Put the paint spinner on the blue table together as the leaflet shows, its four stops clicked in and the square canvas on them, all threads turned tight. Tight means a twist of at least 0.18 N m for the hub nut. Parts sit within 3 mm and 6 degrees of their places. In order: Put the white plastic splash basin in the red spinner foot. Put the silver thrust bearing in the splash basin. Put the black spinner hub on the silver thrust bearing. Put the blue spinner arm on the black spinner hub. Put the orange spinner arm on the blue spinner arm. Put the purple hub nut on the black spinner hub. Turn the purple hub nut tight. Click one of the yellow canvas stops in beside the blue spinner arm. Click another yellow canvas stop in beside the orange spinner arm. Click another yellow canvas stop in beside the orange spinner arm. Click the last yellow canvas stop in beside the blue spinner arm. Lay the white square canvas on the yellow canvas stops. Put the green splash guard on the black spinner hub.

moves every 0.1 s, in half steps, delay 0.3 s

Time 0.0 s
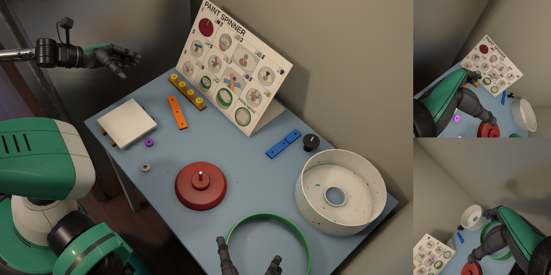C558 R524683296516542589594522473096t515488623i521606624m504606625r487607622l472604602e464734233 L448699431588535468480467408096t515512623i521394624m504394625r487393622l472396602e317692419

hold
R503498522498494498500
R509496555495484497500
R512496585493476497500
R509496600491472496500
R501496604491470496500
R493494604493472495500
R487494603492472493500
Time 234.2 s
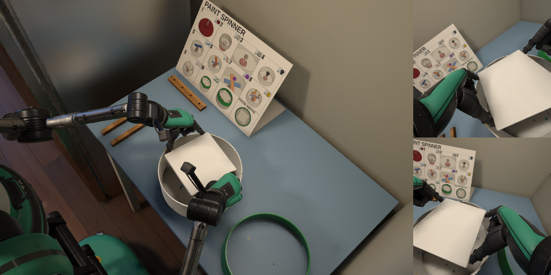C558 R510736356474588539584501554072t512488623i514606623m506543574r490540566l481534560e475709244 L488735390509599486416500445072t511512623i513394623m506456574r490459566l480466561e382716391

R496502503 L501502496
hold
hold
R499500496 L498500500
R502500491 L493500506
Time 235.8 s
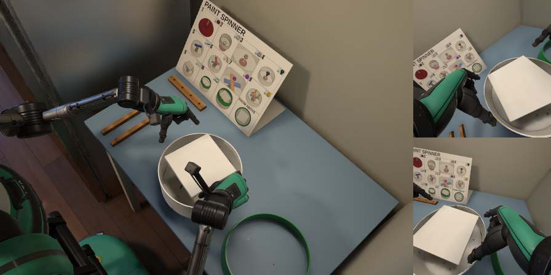C558 R513725352474588539584501554072t515488623i515606624m506543574r490540566l481534560e478704240 L480725394510597480414499449072t515512623i515394624m506456574r490459566l480466561e375716395

L432518498474520491500
L432518498474520491500
L434520499473520489500
L438518498476520491500
L445516499478518492500
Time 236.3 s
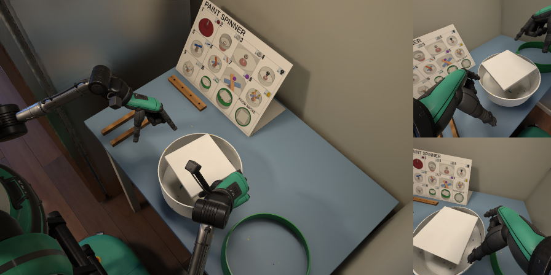C558 R513724351474588539584501555072t515488623i515606624m506543574r490540566l481534560e478704240 L462729393513589456406498467072t515512623i515394624m506456574r490459566l480466561e354720394

L459512500483512495500
L475508499489508496500
L489504498
hold
L500500500
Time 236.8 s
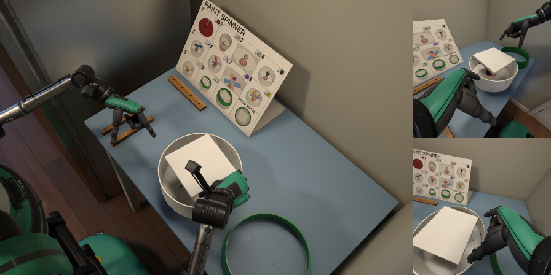C558 R513724351474588539584501555072t515488623i515606624m506543574r490540566l481534560e478704240 L448732392512578438402500481072t515512623i515394624m506456574r490459566l480466561e342720391

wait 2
Ri501500500m500500504r500500501
Ri503500500m499503520r500498512l500499504
Ri504500500m498523542r498507537l500503526
Ri504500500m498555544r497539552l495529546
Rm499552528r495565540l491564537
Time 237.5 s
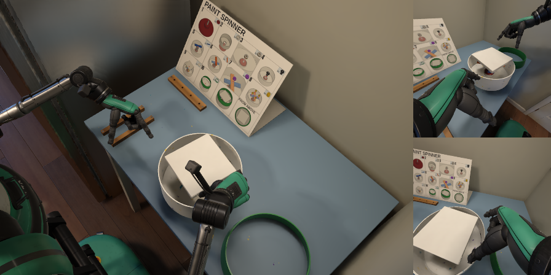C558 R513724351474588539584501555071t515488623i516606624m506543577r490540567l481534561e478704240 L447733392512577437402500482072t515512623i515394624m506456574r490459566l480466561e342720391

Rm500537508r498551517l492561515
Rm500517500r501525500l496536496
Rr502512498l500514494
R504502497t500502501i501492502m500497500r501502498l501497501
R526512486502504500500t500507501i501486502m500489500r500494499l501490504
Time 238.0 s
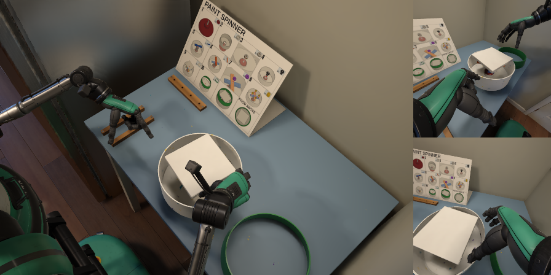C558 R513724351474588539584501555096t515488623i520606624m504601626r486598624l472595607e478704240 L447733392512577437402500482072t515512623i515394624m506456574r490459566l480466561e342720391

R552524475502510500500t500512501i500485501m500489500r500489500l500490504
R572534465502514500500t499513501i500489500m500489500r500488500l499491501
R584538460504514497500i500489500m500488500r500488500l499491500
R588540459504516497500i500488500m500488500r500489500l500492499
R587540457502516500500t500503498i500489500m500488500r500488500l500491499
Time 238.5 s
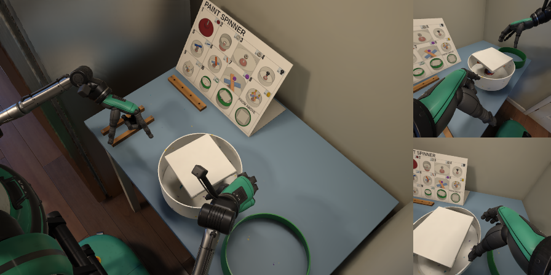C558 R520728348476588541586500551081t515496624i521590626m504595626r487595622l473587610e477703238 L447733392512577437402500482072t515512623i515394624m506456574r490459566l480466561e342720391

R586538460502516500500t500507499i500490500m500488500r500488500l500496500
R588538459504516497500t500510500i500495500m500495500r500495500l500496500
R588540459504516497500t500512500i500496500m500494500r500495500
R587540457504516497500t500512500l500499500
R586538460504516497500t500502499i500497499m500497499
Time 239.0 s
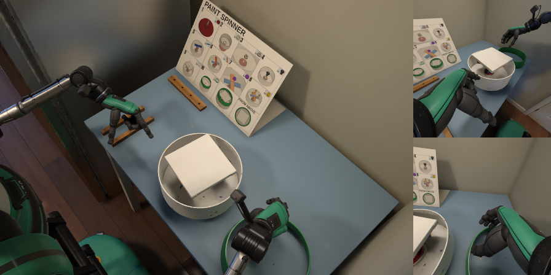C558 R544739337482587547592498538051t515508624i521574626m504576626r487575622l472575609e477704239 L447733392512577437402500482072t515512623i515394624m506456574r490459566l480466561e342720391

R582538461502516498500t501507499i500495499m500496499
R573534467502514498500t501500500i500501500m500499500
R558526474502512498500t501508499i500498500m500498500
R539518482502510500500t500501500i500503500m500502500
R524510489i500502500
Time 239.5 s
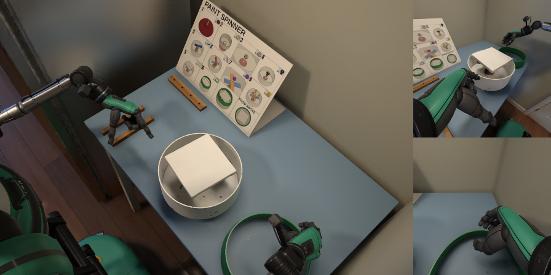C558 R567749326490586551597496525033t515521624i521568625m504570625r488572622l472574609e480705246 L447733392512577437402500482072t515512623i515394624m506456574r490459566l480466561e342720391

R511504496t499498501
hold
hold
hold
hold
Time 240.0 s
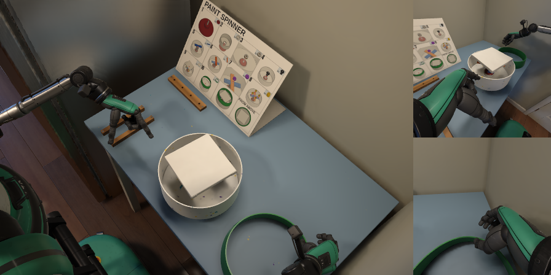C558 R575753322493585552598496520034t515522624i521571625m504572625r488572622l472574609e482705250 L447733392512577437402500482072t515512623i515394624m506456574r490459566l480466561e342720391

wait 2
R500518500
R500536498500502500500
R500540498
R500532498
R500526500
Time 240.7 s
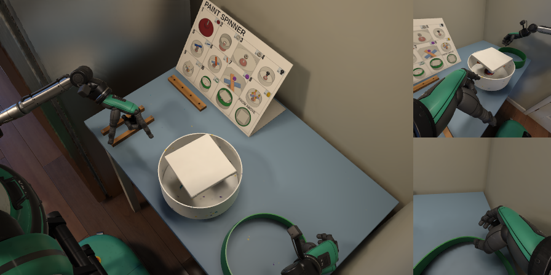C558 R575756323493585552598496520035t515522625i521571625m504572625r488572622l472574609e481706251 L447733392512577437402500482072t515512623i515394624m506456574r490459566l480466561e342720391

R500520500
R500516500
R500514500
hold
hold
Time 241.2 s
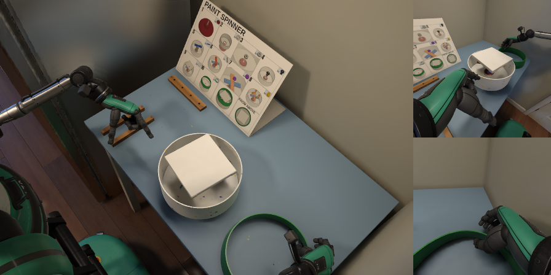C558 R575763322493585552598496519035t515522625i521571625m504572625r488572622l472574609e481707254 L447733392512577437402500482072t515512623i515394624m506456574r490459566l480466561e342720391

hold
hold
hold
R498500498
hold
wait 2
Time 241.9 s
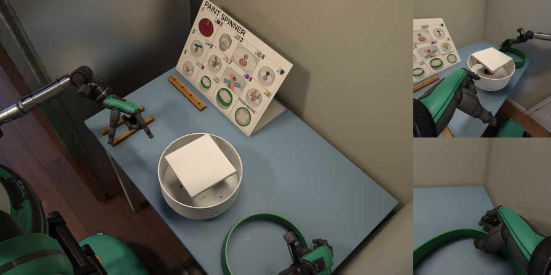C558 R575765322494585552598496519035t515522625i521571625m504572625r488572622l472574609e481708254 L447733392512577437402500482072t515512623i515394624m506456574r490459566l480466561e342720391

Rt500506500i500496500m500496500r500495500l500495500
hold
Rt500506500i500496500m500496500r500495500l500495500
Rt500505500i500496500m500496500r500495500l500495500
Rt500505500i500496500m500496500r500495500l500495500
Rt500504500i500496500m500496500r500495500l500495500
